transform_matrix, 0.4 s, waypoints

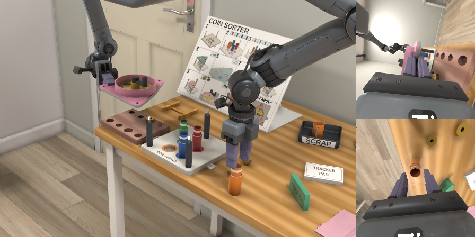R 147 -250 92, 0 0 -100, 100 -1 0, 43. L 169 309 127, -40 -92 -2, 0 2 -100, 9. Base. Camera -777 -927 770, 64 63 -44, 70 -71 2
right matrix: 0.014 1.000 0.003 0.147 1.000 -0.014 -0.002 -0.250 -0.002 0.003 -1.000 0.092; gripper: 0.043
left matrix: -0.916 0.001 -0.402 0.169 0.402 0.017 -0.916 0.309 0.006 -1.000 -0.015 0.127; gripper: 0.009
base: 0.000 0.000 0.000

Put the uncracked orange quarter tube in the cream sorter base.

right matrix: 0.012 1.000 0.002 0.148 1.000 -0.012 -0.001 -0.247 -0.001 0.002 -1.000 0.039
left matrix: -0.916 0.005 -0.401 0.169 0.401 0.000 -0.916 0.309 -0.004 -1.000 -0.002 0.129; gripper: 0.000
